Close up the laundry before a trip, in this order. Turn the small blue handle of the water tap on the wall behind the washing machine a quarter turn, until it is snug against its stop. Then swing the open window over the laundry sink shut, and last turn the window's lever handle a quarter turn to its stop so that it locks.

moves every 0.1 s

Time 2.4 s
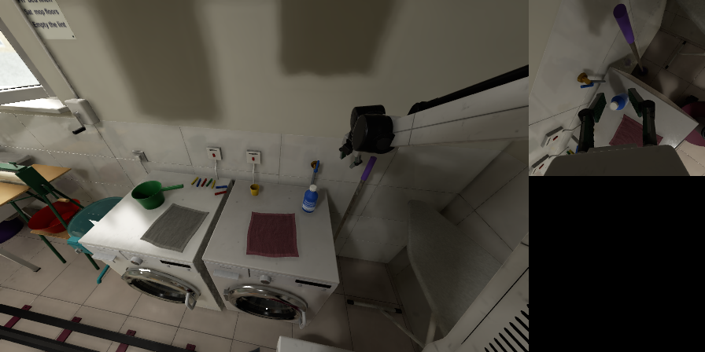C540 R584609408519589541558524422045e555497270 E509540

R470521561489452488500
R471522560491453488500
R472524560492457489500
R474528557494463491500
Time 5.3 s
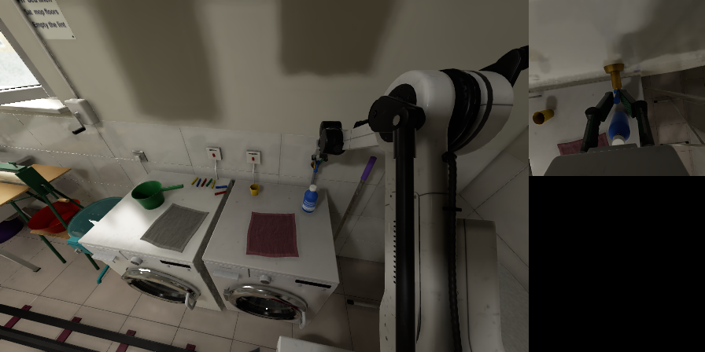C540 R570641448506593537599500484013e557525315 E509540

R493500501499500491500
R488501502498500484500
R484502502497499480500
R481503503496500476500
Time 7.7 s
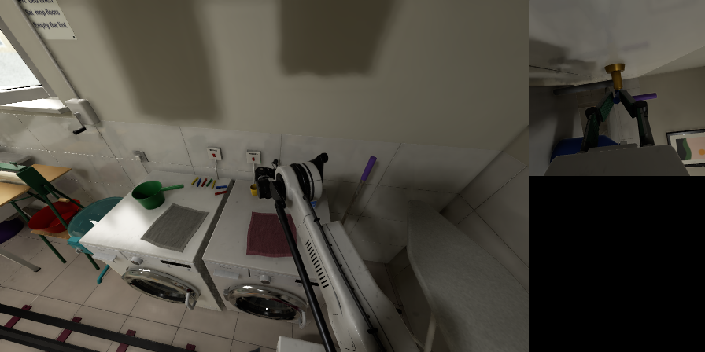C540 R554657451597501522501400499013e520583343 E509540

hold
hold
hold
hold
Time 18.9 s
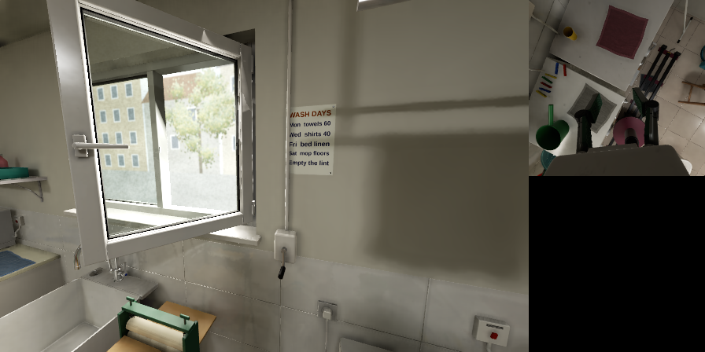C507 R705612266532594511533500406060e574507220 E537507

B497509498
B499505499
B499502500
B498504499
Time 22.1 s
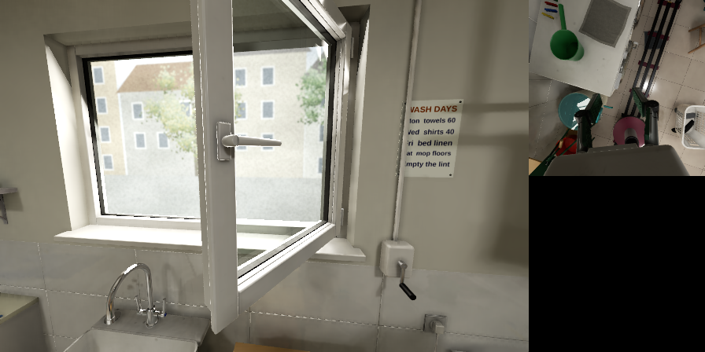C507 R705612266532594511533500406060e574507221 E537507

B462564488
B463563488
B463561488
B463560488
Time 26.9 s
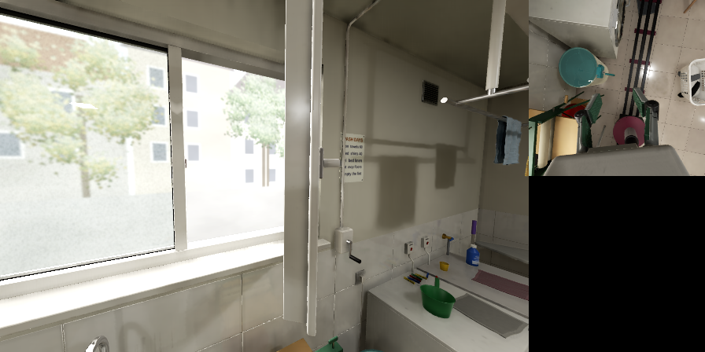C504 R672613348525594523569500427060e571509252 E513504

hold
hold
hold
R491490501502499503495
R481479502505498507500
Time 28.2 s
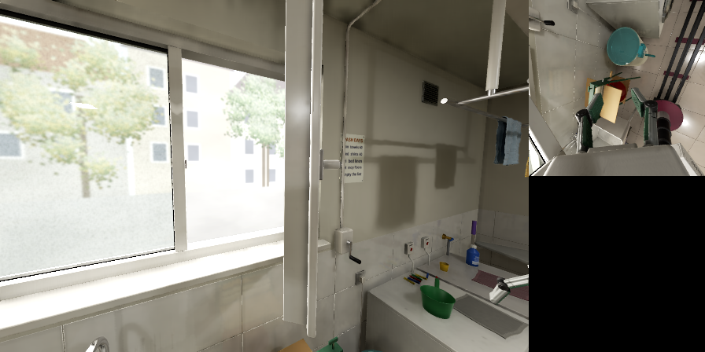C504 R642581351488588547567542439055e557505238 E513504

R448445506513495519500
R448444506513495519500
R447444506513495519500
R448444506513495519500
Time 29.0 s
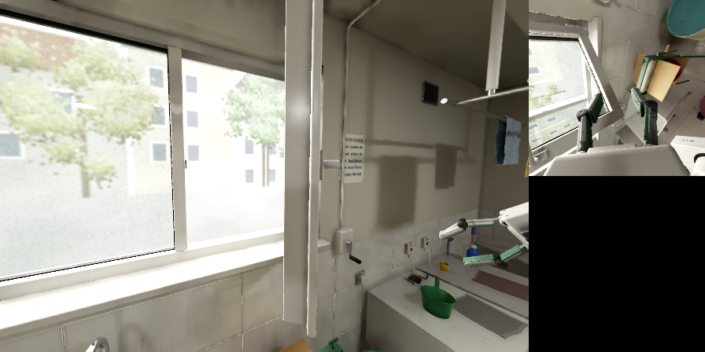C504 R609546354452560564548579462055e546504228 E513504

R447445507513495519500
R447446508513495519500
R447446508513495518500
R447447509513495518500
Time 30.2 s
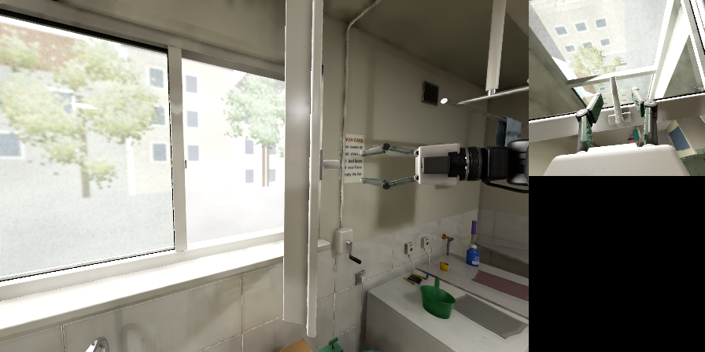C504 R560500365426503567503600498055e539506214 E513504

R478489511
R489495506
hold
hold
hold
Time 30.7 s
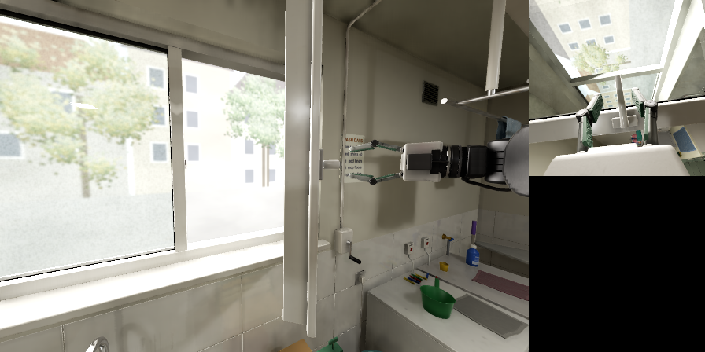C504 R556498367425500566500600500055e540506214 E513504

R492501507500500500485
R484502512
R476503518500501500500
R474503521
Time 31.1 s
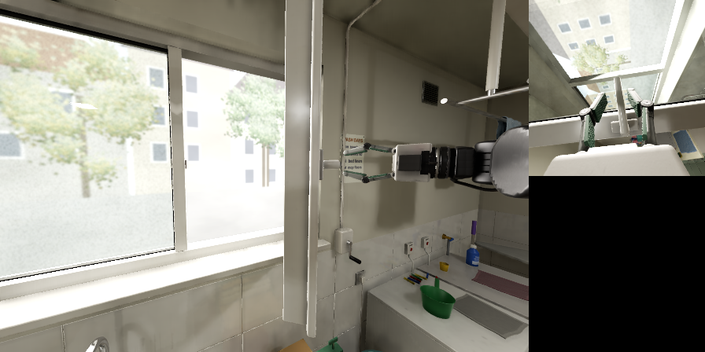C504 R552499370425500566500600500040e541506214 E513504

R476502520
R480501517
R487501512
hold
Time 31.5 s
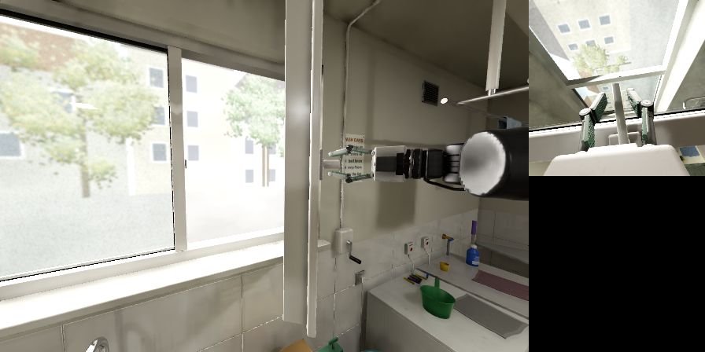C504 R545499376425500567500600500040e543506215 E513504

hold
R499500500500500500460
hold
hold
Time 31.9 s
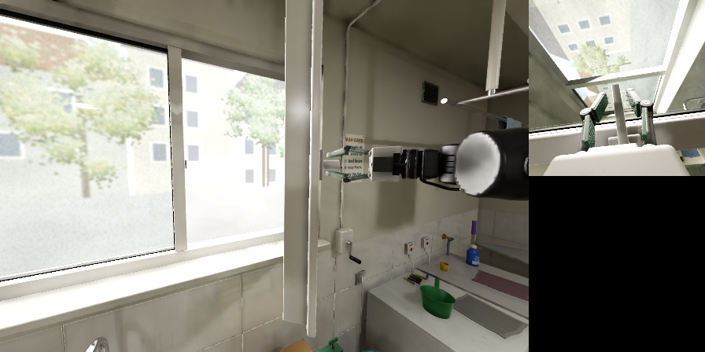C504 R544499376426500567500600500033e543506216 E513504

hold
hold
hold
R498499500
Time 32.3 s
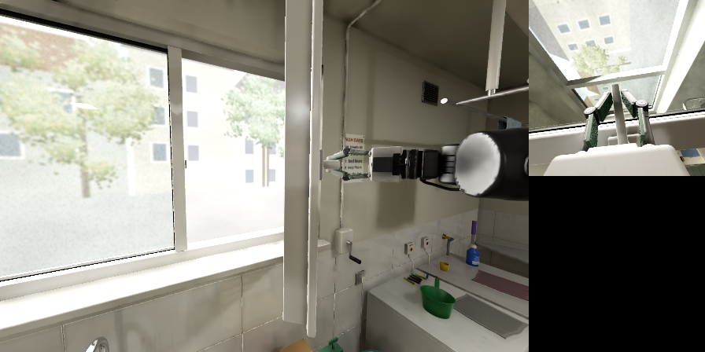C504 R544499376426500567500600500018e543506215 E513504

R488499502500502501500
R475499504500505501500
R457499508500509501500
R444499512500512500500
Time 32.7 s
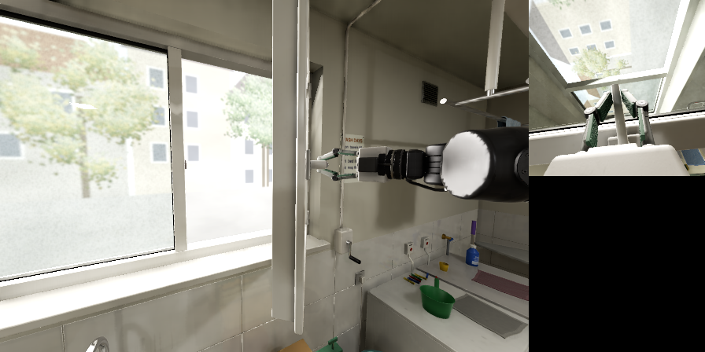C504 R536500378430500572500600500018e543506212 E513504

R436499516500513500500
R434499519500514500500
R434499522500514500500
R435499524500514500500
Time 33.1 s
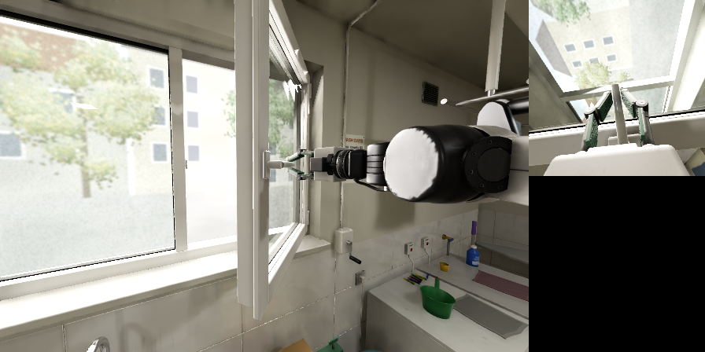C504 R515499384443501582500600499018e549508205 E513504

R436499527501514501500
R437499530501514501500
R438499533501514500500
R439499535500514500500
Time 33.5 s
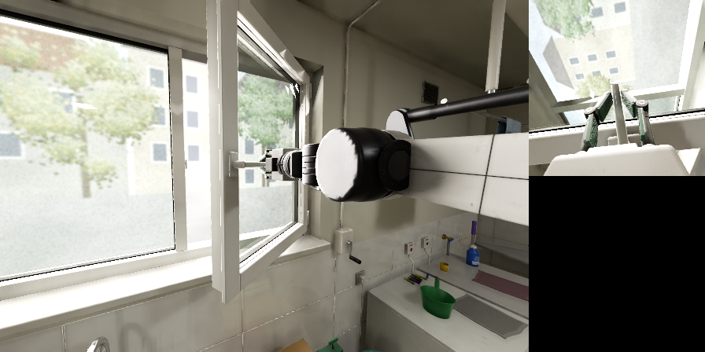C504 R494499393457500590500600500018e555506212 E513504

R440499538500514500500
R442499541500514500500
R443499544500514500500
R445499546500514500500
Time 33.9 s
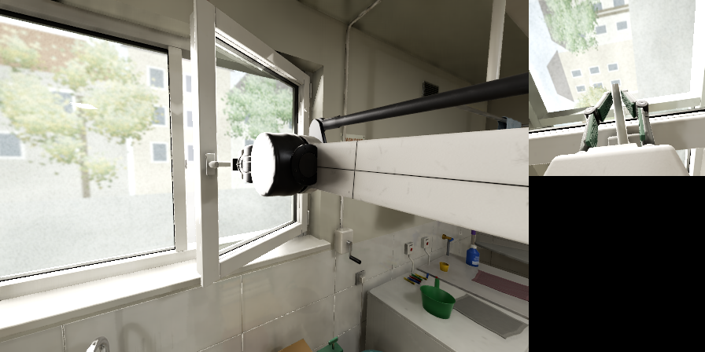C504 R476499405472500596500600500018e552504229 E513504

R446499549500514500500
R448499551500514500500
R451499553500515500500
R454499554501515500500
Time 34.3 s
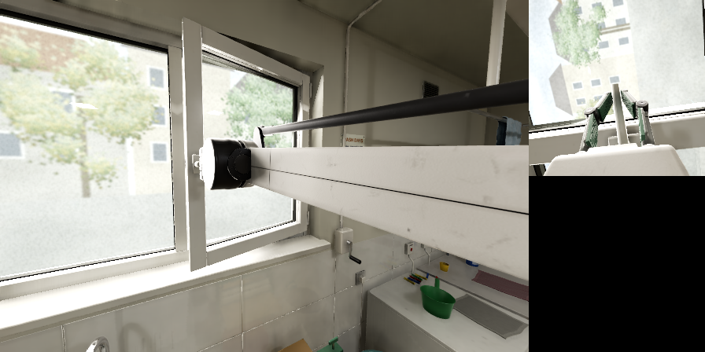C504 R459499421489500599500600499018e539506250 E513504

R458499553501514500500
R463499551501512500500
R470499545500510500500
R476499538500509499500
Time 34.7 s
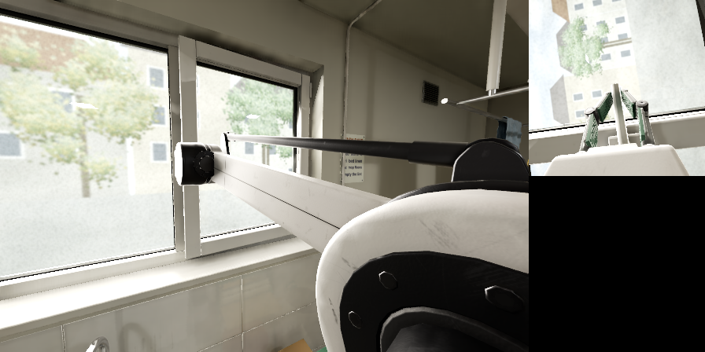C504 R447499437503500600499600500018e522515270 E513504

R482499530500507499500
R487499522500505499500
R493499514
hold
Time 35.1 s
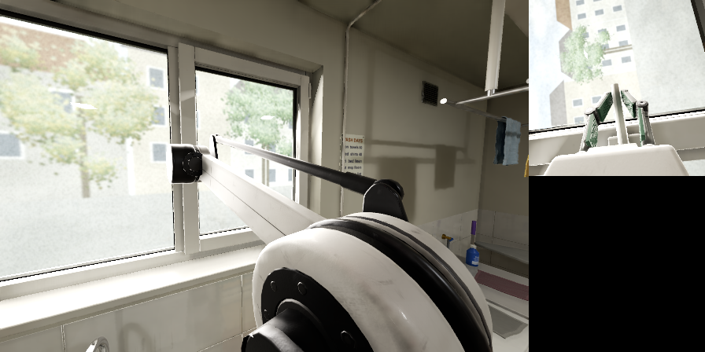C504 R443500443509501600500600499018e513523281 E513504

R497499506501500500500
hold
hold
hold
R497504507499499504500
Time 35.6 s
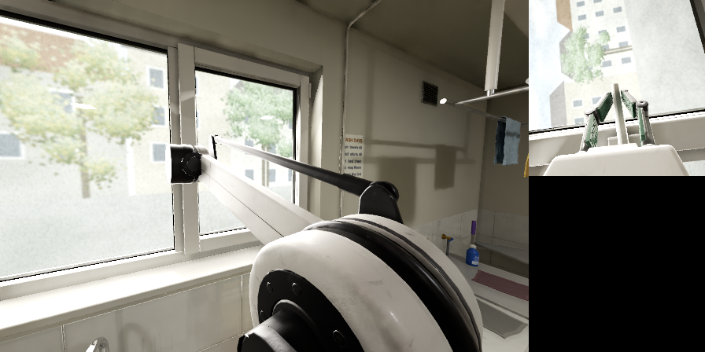C504 R443500443510501600500600499018e512523282 E513504

R496509507497499508500
R495516508494499514500
R493524508491499519500
R490530508488499523500
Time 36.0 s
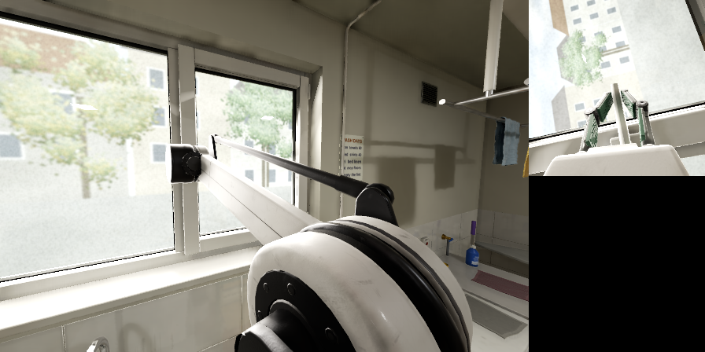C504 R442501444510505599489599496018e511524283 E513504

R488532507487499525500
R485533506486499525500
R483533505486498525500
R481532503486498525500
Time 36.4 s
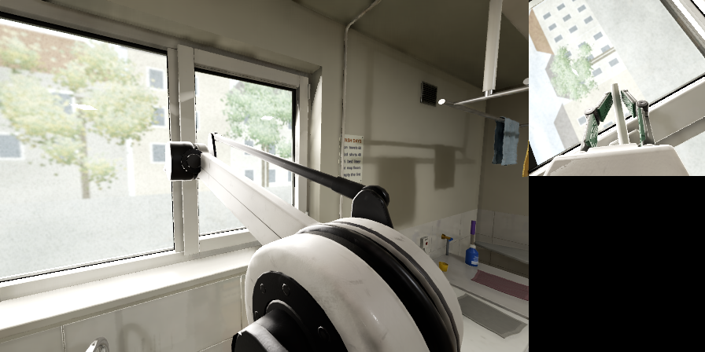C504 R440509443507519598463592485018e510524284 E513504

R479530501487498524500
R477529499487498524500
R475527498487498525500
R473525496487497525500
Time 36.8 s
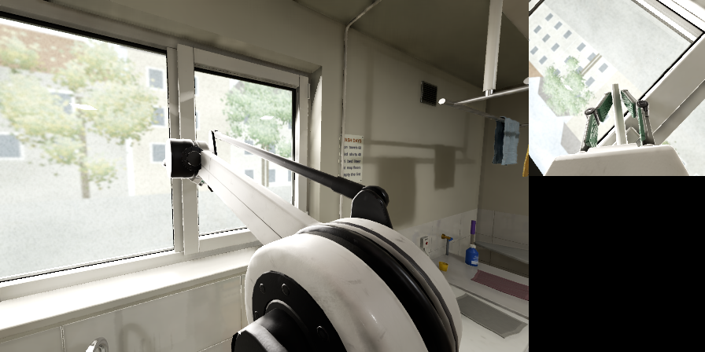C504 R437515441500532595441577475018e510525284 E513504

R471523494487497525500
R469521493487497525500
R468519491487497525500
R467516490488498525500
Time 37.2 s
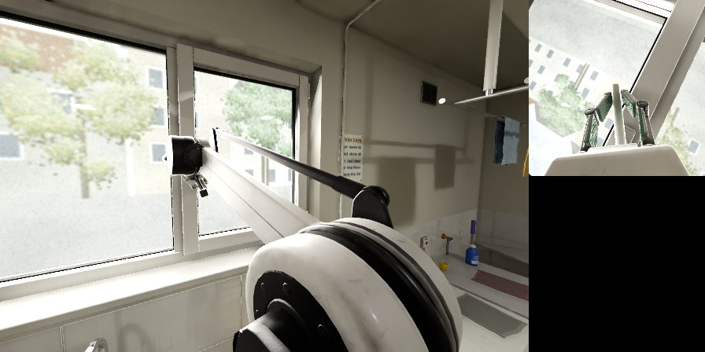C504 R431520438490542590424555466018e510525283 E513504

R466513489488498525500
R465510488488498525500
R464508486488497524500
R464505486489497523500
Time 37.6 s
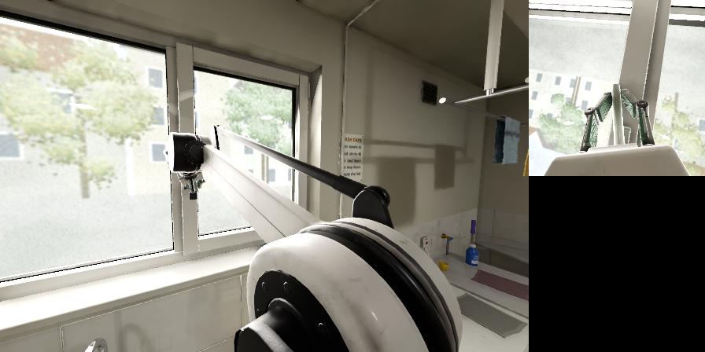C504 R425523435478549584412528461018e510525283 E513504

R465502487490497522500
R469500488492497519500
R473499490494497515500
R481499494496498511500
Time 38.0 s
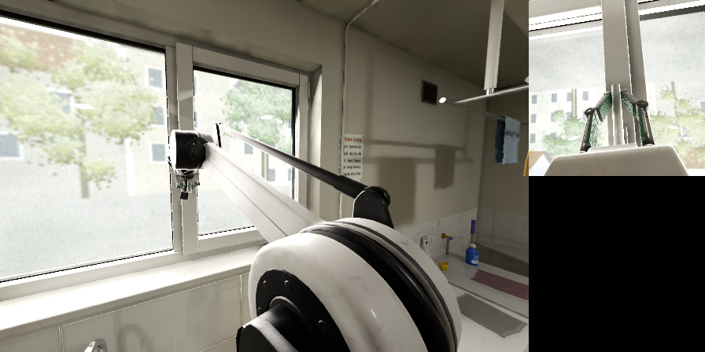C504 R420523432468552579409506459018e510525283 E513504

R487499497498499507500
R488499497
R488499497
hold
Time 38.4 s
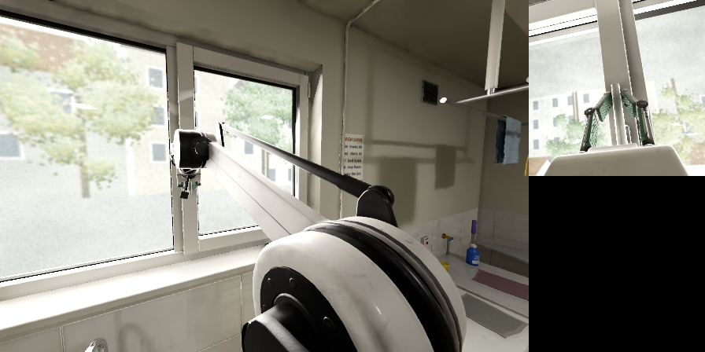C504 R421523432467552579408501460018e512524284 E513504

hold
R492500498501498502522
R497500500501499502527
hold
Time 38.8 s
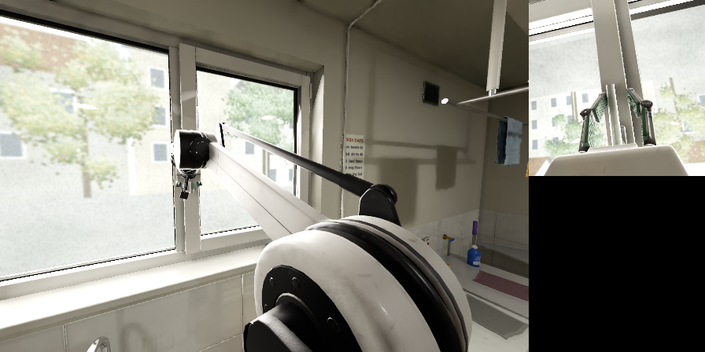C504 R420523432466551579408501460041e513524284 E513504

R504500503
hold
R502498498500499500535
R504494491
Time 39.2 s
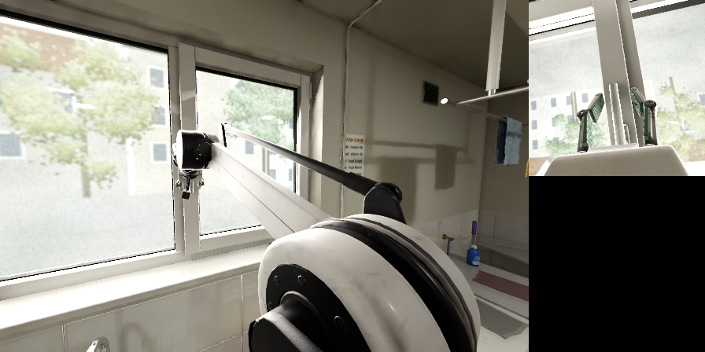C504 R421523433465551579409500459057e514524283 E513504

R509488482
R515479468
R519473458500499500500
R520471455
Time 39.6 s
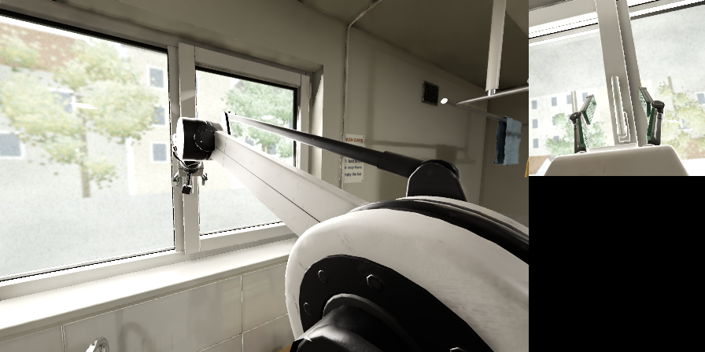C504 R426516423465551578409500459080e519518276 E513504

R520472456
R517475462
R513480469
R509487480
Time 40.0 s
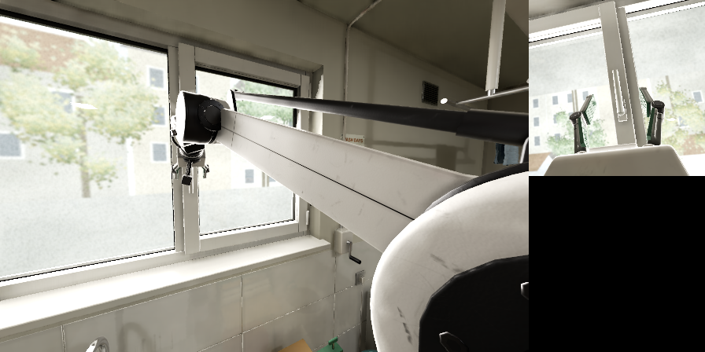C504 R431509411464551578409500458080e526512265 E513504

hold
hold
hold
hold
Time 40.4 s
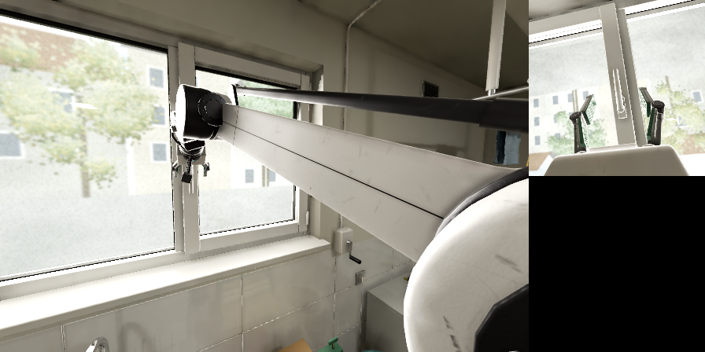C504 R432507409464551578409500458080e527511263 E513504

hold
hold
hold
hold
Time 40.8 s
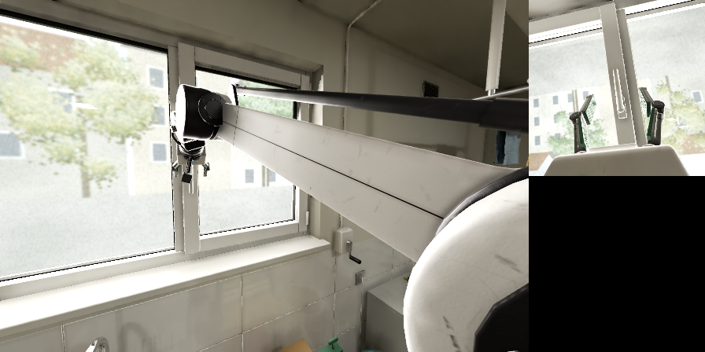C504 R432507409464551578409500458080e527511263 E513504

hold
hold
hold
hold
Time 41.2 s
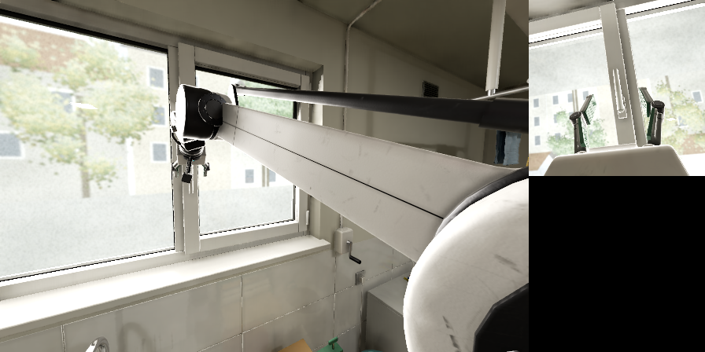C504 R432507409464551578409500458080e527511263 E513504

done
